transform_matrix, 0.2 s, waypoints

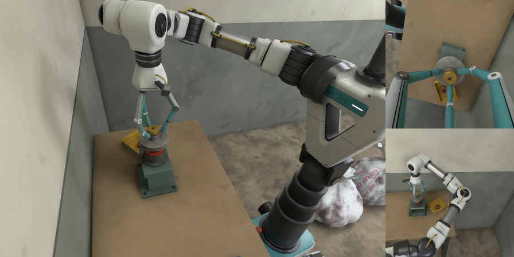R 537 -216 222, 0 0 -100, 94 -34 0, 40, tips 0 -26 200, 23 13 199, -22 13 200. Camera 665 283 648, -35 -69 -63, -91 41 6
matrix: 0.340 0.941 -0.003 0.537 0.941 -0.340 -0.001 -0.216 -0.002 -0.003 -1.000 0.222; gripper: 0.040; thumb: 0.000 -0.026 0.200; index: 0.023 0.013 0.199; middle: -0.022 0.013 0.200

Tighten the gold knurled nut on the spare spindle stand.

matrix: -0.295 0.956 -0.003 0.538 0.956 0.295 -0.001 -0.216 0.000 -0.003 -1.000 0.222; gripper: 0.031; thumb: 0.000 -0.021 0.200; index: 0.019 0.010 0.199; middle: -0.018 0.010 0.200
